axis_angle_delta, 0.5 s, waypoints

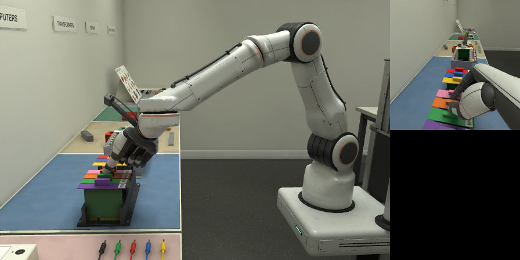R 731 41 135, 59 -8 -80, -15 -99 0, 0, tips 21 52 177, 23 79 179, 9 62 105, -14 57 94, -30 56 84. Camera 566 961 492, -8 -96 -26, -100 8 2

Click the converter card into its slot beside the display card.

position: 0.0 0.0 3.0; gripper: 0.0; thumb: 0.2 1.6 -0.6; index: 0.3 -1.6 -0.6; middle: 0.0 0.0 -0.8; ring: 0.0 0.0 -0.8; little: 0.1 0.1 -0.7
